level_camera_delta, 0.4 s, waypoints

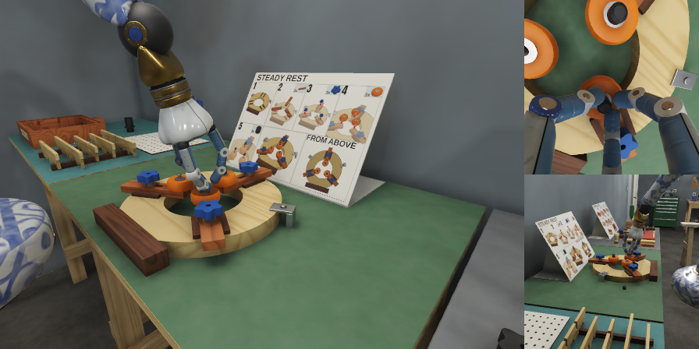R -101 192 483, 25 96 13, 81 -13 -57, 13, tips 0 -17 146, 10 5 144, -13 8 145. Base. Camera 279, 0 35 94, 100 1 0

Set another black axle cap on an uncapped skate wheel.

R500500500500500500502t500498500i501501500m498501500 B500500500
